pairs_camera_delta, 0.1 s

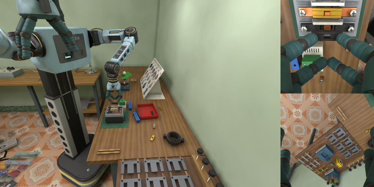R -265 -130 381, -3 88 48, 58 -38 72, 112, tips 19 -66 131, 19 66 131, -19 66 132, -19 -66 131. L -170 41 860, -3 88 48, -100 1 -7, 24, tips 19 20 130, 19 -21 130, -19 -7 127, -19 7 127. Base. Camera 582, 3 -88 -48

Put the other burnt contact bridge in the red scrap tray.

R: position x=+0 y=+0 z=+0 thumb thumb_x=+0 thumb_y=+0 thumb_z=+0 ring ring_x=+0 ring_y=+1 ring_z=+0 | L: position x=+0 y=-2 z=-2 rotation rx=+0.1 ry=+0.0 rz=+0.0 grip=-15 thumb thumb_x=+0 thumb_y=-9 thumb_z=-3 index index_x=+0 index_y=+14 index_z=-5 middle middle_x=+0 middle_y=+3 middle_z=-1 ring ring_x=+0 ring_y=-3 ring_z=-1 | base forward=+0 left=+0 turn_left=+0.0
